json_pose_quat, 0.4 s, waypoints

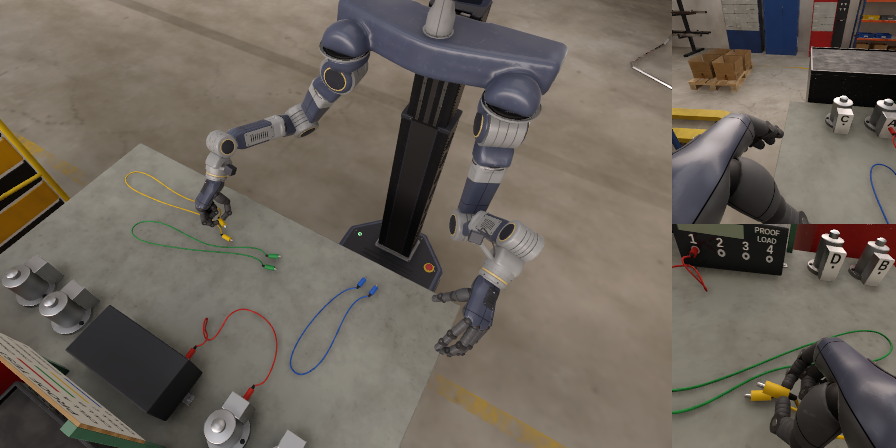R 480 -399 871, 10 41 -91, 92 -38 -7, 0, tips 17 35 106, 18 57 108, 6 44 64, -10 41 57, -22 41 52. L 511 276 1037, 37 -52 -77, -89 -43 -14, 96, tips 15 12 123, 21 -106 124, 4 -106 125, -13 -107 122, -28 -104 102. Base. Camera 885 232 1838, -49 -28 -82, -51 86 1
{"right": {"position": [0.480, -0.399, 0.871], "rotation": [0.147, -0.817, -0.535, -0.160], "gripper": 0.000, "thumb": [0.017, 0.035, 0.106], "index": [0.018, 0.057, 0.108], "middle": [0.006, 0.044, 0.064], "ring": [-0.010, 0.041, 0.057], "little": [-0.022, 0.041, 0.052]}, "left": {"position": [0.511, 0.276, 1.037], "rotation": [0.120, 0.784, -0.522, 0.315], "gripper": 0.096, "thumb": [0.015, 0.012, 0.123], "index": [0.021, -0.106, 0.124], "middle": [0.004, -0.106, 0.125], "ring": [-0.013, -0.107, 0.122], "little": [-0.028, -0.104, 0.102]}, "base": [0.000, 0.000, 0.000]}

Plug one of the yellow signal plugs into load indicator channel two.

{"right": {"position": [0.516, -0.412, 0.878], "rotation": [0.133, -0.922, -0.316, -0.179], "thumb": [0.020, 0.052, 0.095], "index": [0.022, 0.039, 0.096], "middle": [0.006, 0.045, 0.063], "ring": [-0.010, 0.043, 0.056], "little": [-0.022, 0.042, 0.050]}, "left": {"position": [0.510, 0.276, 1.037], "rotation": [0.120, 0.784, -0.522, 0.314]}}
